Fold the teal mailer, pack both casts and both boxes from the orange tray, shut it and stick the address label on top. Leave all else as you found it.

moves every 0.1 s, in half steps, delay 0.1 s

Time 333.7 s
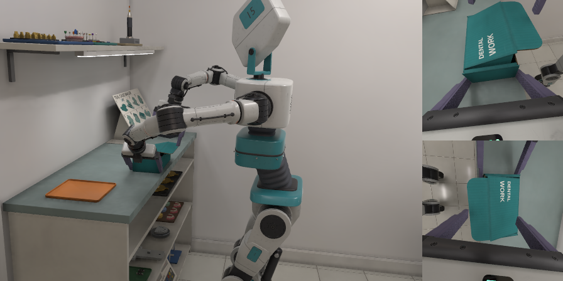C514 R452607679478597494405480526128e508535747 L436632653508572569599501488119e472557549

R504542493504478486500
R501562498503484490500
R500546500501492494500
hold
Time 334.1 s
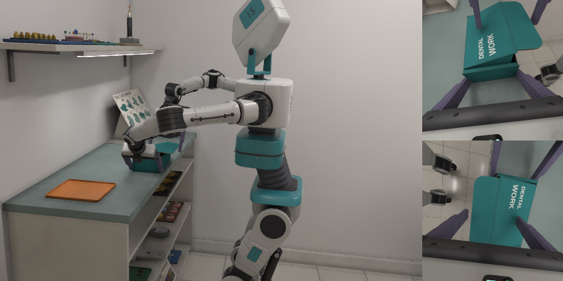C514 R453616678488599494401489512128e504540743 L436632653508572569599501488119e472557549

hold
hold
R490496501500500500500
R482494503499500497500
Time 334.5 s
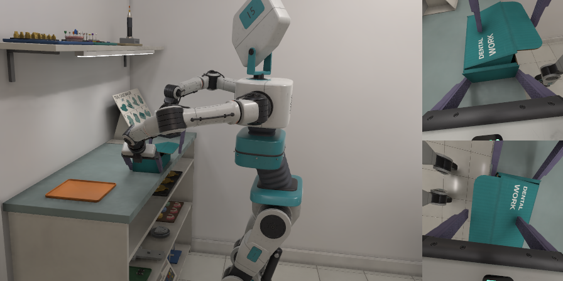C514 R453617678489599494401490511128e503541743 L436632653508572569599501488119e472557549

R477496503
R475502503500500500500
R470502503502500508500
R466498503503502518500
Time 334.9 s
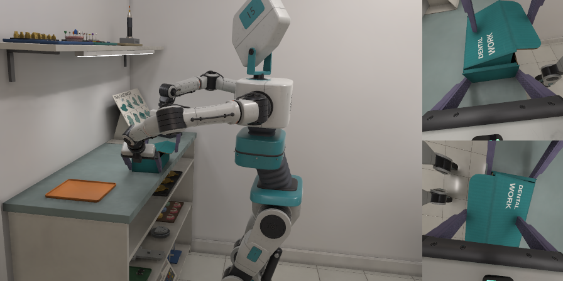C514 R449617679491599494401492510128e502542741 L436632653507572569599501489120e472557549

R466494503503502525500
R466490503502500527500
R476492502500500519500
R487496502499502509500
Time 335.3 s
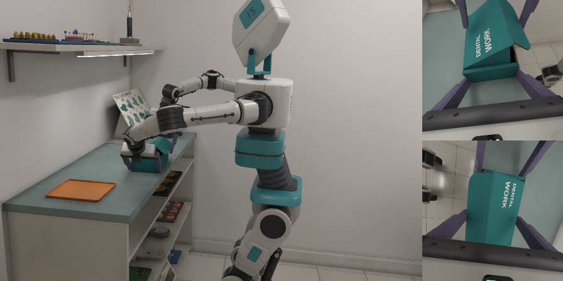C514 R443616679477597496403478510128e503541742 L435632652506572569600500491120e472557548

hold
R496498500499502502460
R496500500499502502460
R496500500501500503460
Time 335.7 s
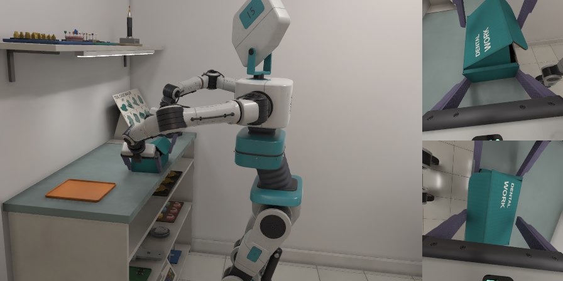C514 R442616679475597496404475510128e503541742 L435632652506572569600501491120e472557548

R496500500501500503460
R497498501499502502470
R500500500
hold
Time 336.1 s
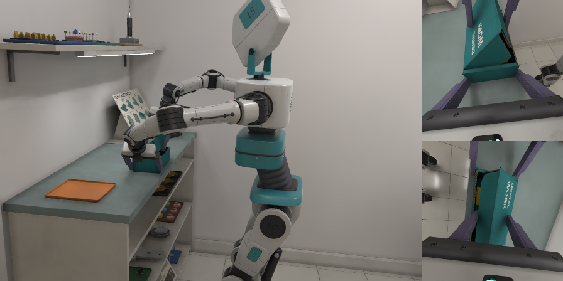C514 R441615679473596496404474511074e503540742 L436632653507572569599501489119e472557548

hold
hold
hold
R503506499498498485500
R503506499496498472500
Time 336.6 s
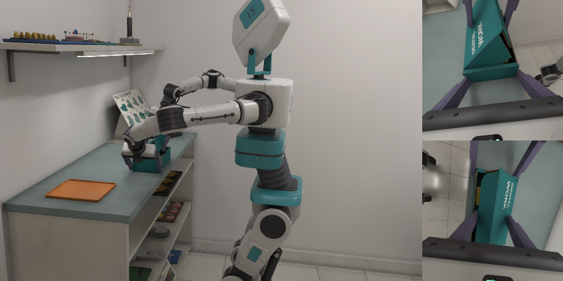C514 R441615679474596496404474511075e503540742 L436632653507572569599501489119e472557548

R505512499497500470500
R508520498497500475500
R510520499499500483500
hold
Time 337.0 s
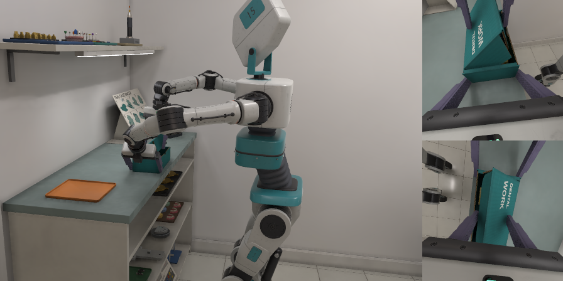C514 R441614679489599494401490511074e500542738 L436632653507572569599501489119e472557549

hold
hold
hold
R504514500498500487500
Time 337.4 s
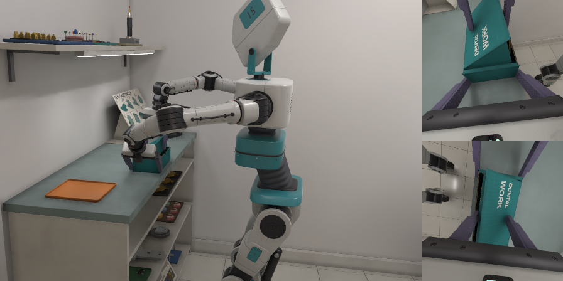C514 R441615679490599495401491511074e500542737 L436632653507572569599501489119e472557549

R504518500497500482500
R503518499498500485500
hold
hold
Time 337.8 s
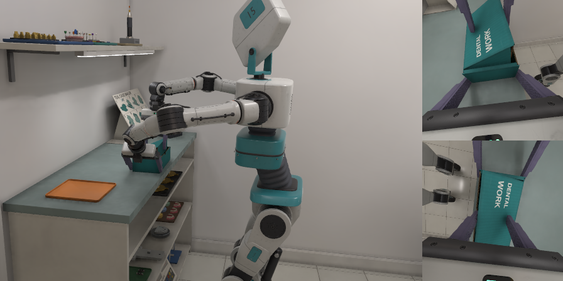C514 R442616679497600494401498511074e499543734 L436632653508572569599500489120e472557549

hold
R504506500
R510498499
R521492496
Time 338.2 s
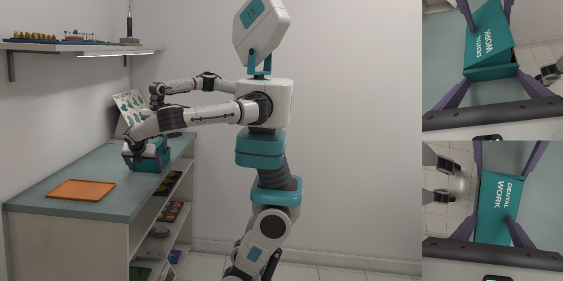C514 R442616679498600494401499511074e499543734 L436632653507572569599501489120e472557549

R533488496e510484515
R540486496
R538488495
R523496497
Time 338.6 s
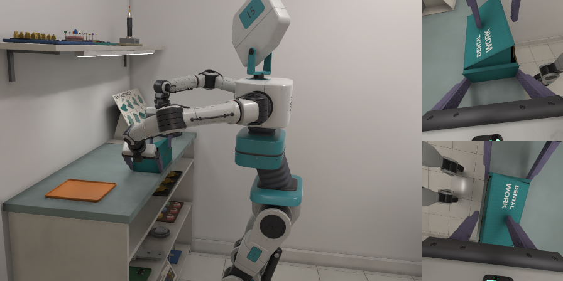C514 R449613679498600493401499511073e500540737 L437632653509572569599501487120e472557549

hold
hold
R500500500500500500500 L500500500500500500500
hold
hold
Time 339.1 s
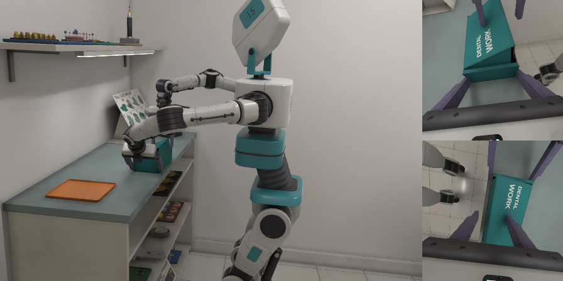C514 R450612678499600493401499511073e501540739 L437632653509572569599501486119e472557549

hold
hold
R503514499
R507526497498500499500
R507534497
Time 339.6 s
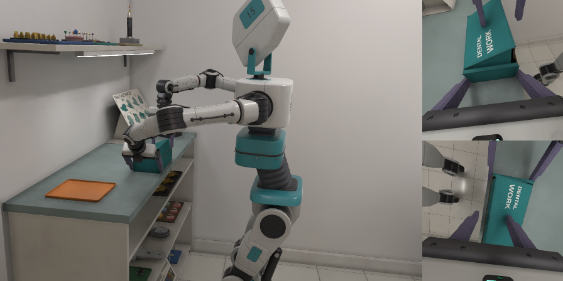C514 R450613678498600493401499511073e501540739 L437632653509572569599501486120e472557549

R505534499
R503532499
R503532499
R504524500
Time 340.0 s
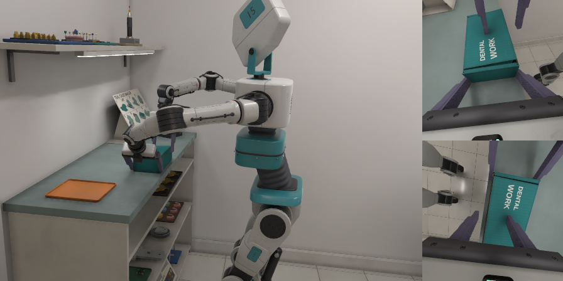C514 R451619678498600493401498511073e501542739 L437632653509572569599501486120e472557549

R504516500
hold
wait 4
L500500500500500500510
hold
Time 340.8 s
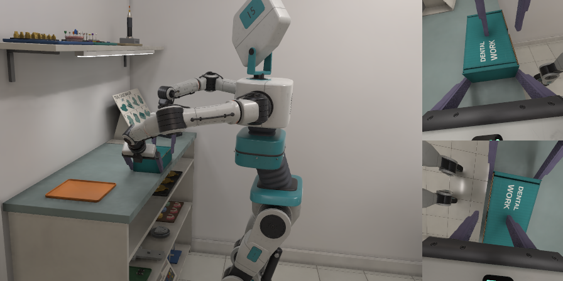C514 R451620678497600493401498511073e501543740 L437632653509572569599501486120e472557549

hold
hold
L497498498
R503510499500500496500 L496482484
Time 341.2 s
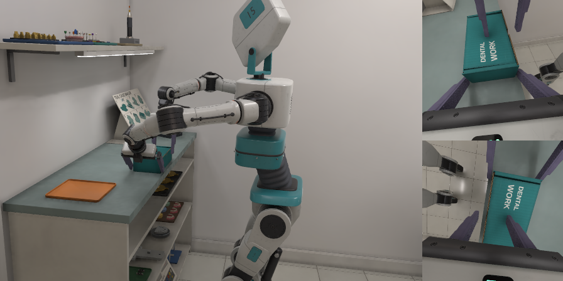C514 R451620678497600493401498511073e501543740 L437632653509572569599501486128e472557549

R503508499 L497462466
R503488499 L497440451500498500500
R503466507499500497460 L492426448498496499460
R503460542502504504460 L492432463492484493460
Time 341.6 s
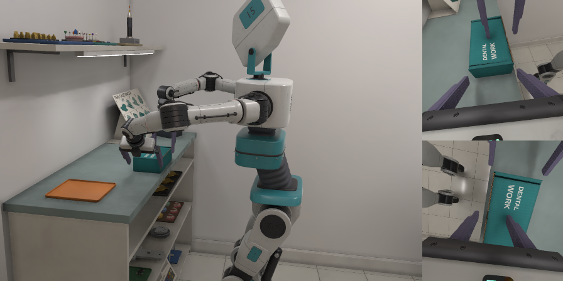C514 R452618678499600493401499511073e501543739 L436622645508572569599501488128e475553543

R507470581504508512460 L493448481487472490460
R507478605507510516500 L493462500484462488500
R507480607508512517500 L493472512482454484500e494436522
R508480606510512515471 L492482516480448483460e489428538
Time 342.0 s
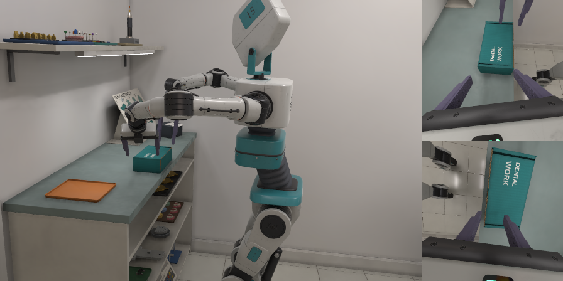C514 R453612693490599496402491516058e510539751 L435612641500577564600494507111e478543539

R508480606510510515500 L493488515477448484460e488428547
R507480607508510517500 L496494514478448482460e487434555
R507480607508510517500 L498500515480448483480
R508480606510510515500e573500545 L499506513479448485500
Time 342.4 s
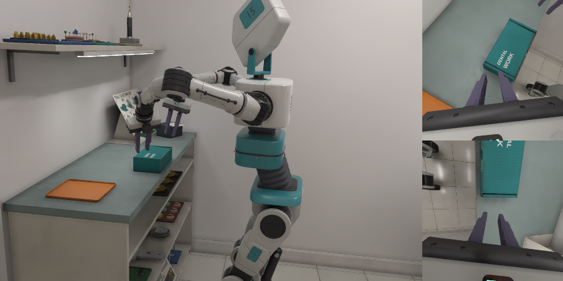C514 R455607719476597505406475524029e525537764 L433609645488588546585486550030e475528549

R507478605510512515500e573500538 L499506513479448485500e483468570
R507478605508512517500e574504533 L499504513480448483500
R508478606508510517500 L501506514480448483500
R510480607508510517500 L502504515479448485500
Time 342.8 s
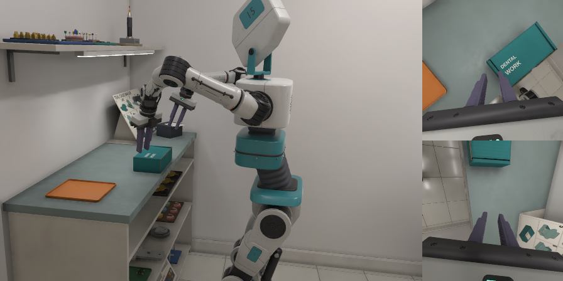C514 R456602742465593513412462529029e541538773 L433610648485595526558487581030e472520564

R508484606508512517500 L505502515479448485500
R509494604510512515500 L503502514479448485500
R511506605510510515500 L503504514482452484500
R513516606508510517500 L504502509487468490500
